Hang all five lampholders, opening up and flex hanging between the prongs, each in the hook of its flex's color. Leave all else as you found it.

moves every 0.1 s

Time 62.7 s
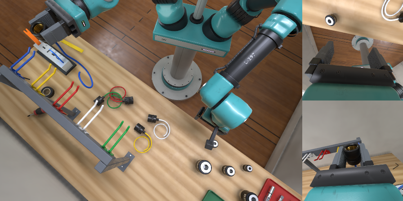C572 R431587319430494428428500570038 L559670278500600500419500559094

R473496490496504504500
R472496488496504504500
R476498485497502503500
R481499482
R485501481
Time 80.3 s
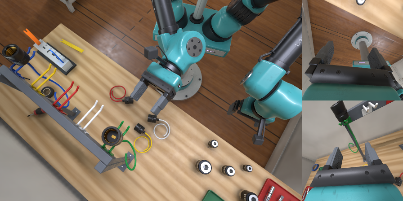C572 R496611280441521422427527563062 L589657283500600500410500544094

R501547508505506474500 L508497501501499499500
R502547508505507474500
R502547509506509474500
R503546509507510475500
R502546509507511476500
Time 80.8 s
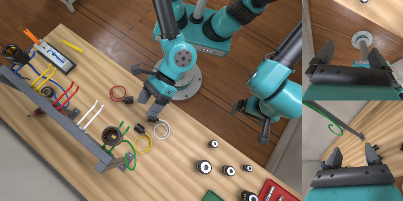C572 R497637285450556434456549575062 L591656283500600501410500543094

R502546509507512476500
R502545510507513477500
R503544510508514478500
R502545508509515479500
R501544507510515480497
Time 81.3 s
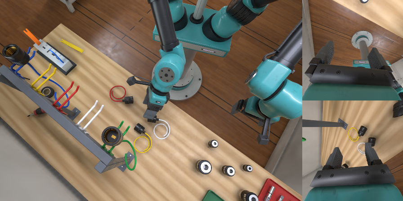C572 R498662289466583455499547588062 L591656283501600501410500543094

R499543505511516481500
R498542502511517482495
R495541498512518483500
R492539493513519484495
R488536487513518486500
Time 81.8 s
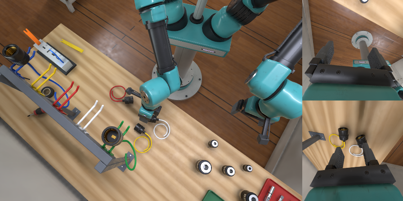C572 R495686289487598484542520589052 L591656283501600501410500543094

R486530483512516488497
R488522484509512491500
R491514488506508494500
R495506494
R498502498501501500500
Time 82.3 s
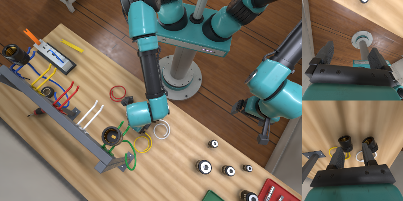C572 R490696282500600500560500580049 L591656283501600501410500543094

hold
hold
R496504494500500500510
R492511488500500500513
R493519490
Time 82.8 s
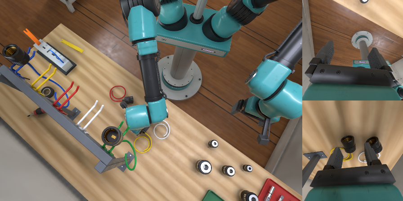C572 R488699279500600500560500580062 L591656283501600501410500543094

R496523495
R498523497
R499519499
R500510500
hold
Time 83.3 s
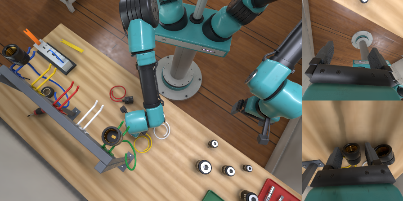C572 R487709278500600500560500580062 L591656283501600501410500543094

hold
R500500500500500500460
R500500500500500500460
R500500500500500500460
R500500500500500500460
